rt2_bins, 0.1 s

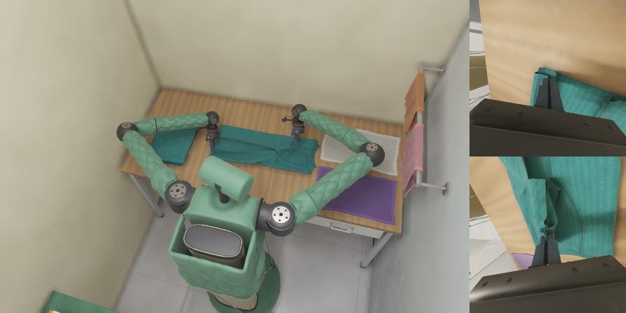R 696 -205 938, -43 0 -90, 90 -1 -43, 4. L 597 303 873, -42 0 -91, 91 -1 -42, 3. Base. Camera -510 -339 2698, 49 22 -84, 27 -96 -10

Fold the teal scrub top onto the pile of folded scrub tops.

0 133 128 119 128 128 128 241 130 128 125 128 128 128 244 128 128 128
